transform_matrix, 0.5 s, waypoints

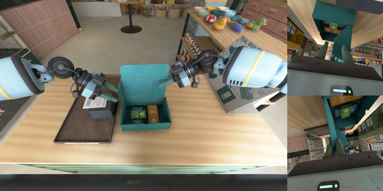R 565 -81 181, -4 83 -55, -100 -4 1, 8. L 503 125 175, 1 -74 -68, 100 0 2, 44. Base. Head 0 50. Camera 196 0 540, 64 0 -77, 0 -100 0
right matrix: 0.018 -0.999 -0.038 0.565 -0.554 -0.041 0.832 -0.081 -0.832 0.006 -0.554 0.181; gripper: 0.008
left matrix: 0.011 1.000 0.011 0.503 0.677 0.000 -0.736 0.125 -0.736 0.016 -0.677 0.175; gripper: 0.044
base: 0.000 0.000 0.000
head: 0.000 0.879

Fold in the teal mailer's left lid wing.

right matrix: 0.007 -1.000 -0.019 0.567 -0.557 -0.020 0.830 -0.080 -0.830 0.005 -0.557 0.181; gripper: 0.006
left matrix: 0.012 1.000 0.005 0.521 0.566 -0.003 -0.825 0.064 -0.825 0.013 -0.566 0.174; gripper: 0.043
head: 0.002 0.879
